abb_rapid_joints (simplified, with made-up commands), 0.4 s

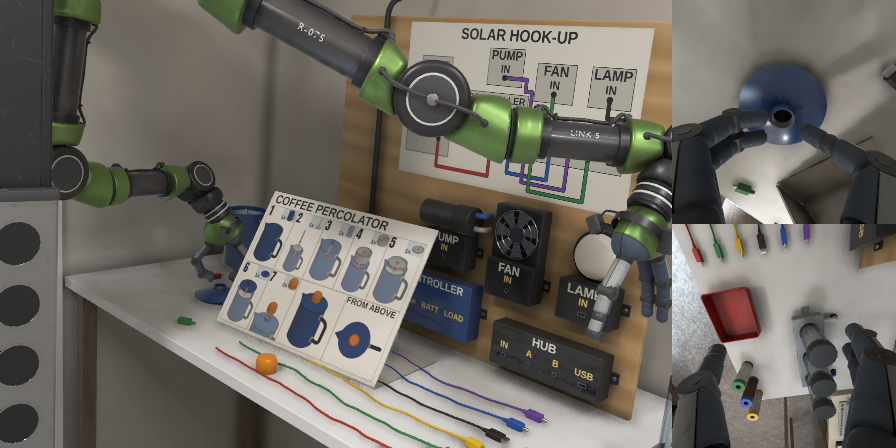R joints 41 59 31 -29 -117 -51, 543 -691 1062, 1 2 -100, 100 4 1, 126, tips 0 -75 146, 12 74 147, -12 74 147. L joints 15 -15 103 32 -62 126, 429 243 861, -1 0 -100, 86 -50 0, 31, tips 0 25 129, 12 -24 130, -12 -24 131. Torso joints 761. Base. Camera -375 -1247 1382, 59 78 -22, 81 -59 7
T_ROB_R: MoveAbsJ [41.5,59.0,30.8,-28.8,-116.7,-50.7], v10, fine, tool0;
T_ROB_R: g_MoveTo 126.1;
T_ROB_R: Set_thumb [0.0,-74.9,145.6];
T_ROB_R: Set_index [11.5,73.7,146.7];
T_ROB_R: Set_middle [-11.5,73.7,146.7];
T_ROB_L: MoveAbsJ [15.1,-14.8,103.3,32.4,-61.6,126.0], v10, fine, tool0;
T_ROB_L: g_MoveTo 31.5;
T_ROB_L: Set_thumb [0.0,24.7,129.5];
T_ROB_L: Set_index [11.5,-23.8,130.4];
T_ROB_L: Set_middle [-11.5,-24.0,130.9];
Set_torso [761.1];
Set_base [0.0,0.0,0.0];

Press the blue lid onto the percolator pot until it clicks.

T_ROB_R: MoveAbsJ [41.5,59.0,30.8,-28.7,-116.8,-50.7], v10, fine, tool0;
T_ROB_R: Set_thumb [0.0,-74.8,145.6];
T_ROB_R: Set_index [11.5,73.6,146.8];
T_ROB_R: Set_middle [-11.5,73.6,146.8];
T_ROB_L: MoveAbsJ [15.2,-14.1,98.6,33.8,-58.2,123.4], v60, fine, tool0;
T_ROB_L: g_MoveTo 30.8;
T_ROB_L: Set_thumb [0.0,24.4,128.7];
T_ROB_L: Set_index [11.5,-24.0,130.6];
T_ROB_L: Set_middle [-11.5,-23.8,131.0];
Set_base [-0.1,0.0,0.0];
